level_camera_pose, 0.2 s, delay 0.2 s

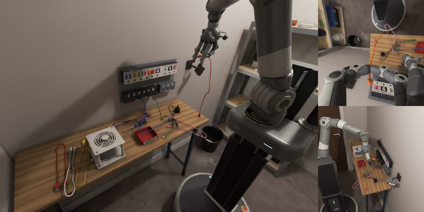R 330 249 985, 12 98 15, -79 19 -58, 0, tips 0 -13 158, 30 94 176, 0 5 161, -30 95 177. Base. Camera 1562, 4 55 84, 100 -7 0
R582562496512598515421519442000t500500500i500500500m500500500r500500500 B500500500

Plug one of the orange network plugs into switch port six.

R578568495499600500417500444000t500521485m500468473
